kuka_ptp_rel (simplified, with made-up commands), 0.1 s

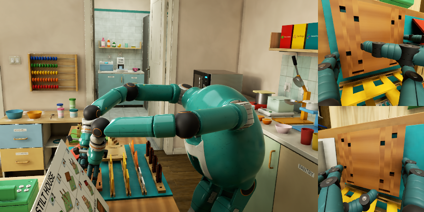R joints 112 29 -94 54 -70 55 -35, 669 26 66, 25 31 -92, -13 -93 -35, 126, tips 0 -75 145, 12 77 145, -12 78 145. L joints 103 46 -83 62 -68 66 -71, 642 93 66, 9 -37 -93, -27 -90 33, 126, tips 0 75 145, 12 -78 144, -12 -77 145. Torso joints 442. Base. Camera 826 1149 578, -39 -89 -21, -92 40 3

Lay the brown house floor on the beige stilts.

R: PTP_REL {A1 0.72, A2 0.03, A3 -1.12, A4 -0.06, A5 1.33, A6 -0.29, A7 -0.35}
R: GRIP(119.8)
R: SET_index({index_x 0.0, index_y -1.6, index_z 0.4})
L: PTP_REL {A1 0.24, A2 0.00, A3 0.07, A4 -0.12, A5 0.09, A6 0.26, A7 0.02}
L: GRIP(120.5)
L: SET_index({index_x 0.0, index_y 1.1, index_z 0.1})
L: SET_middle({middle_x 0.0, middle_y 1.3, middle_z 0.6})
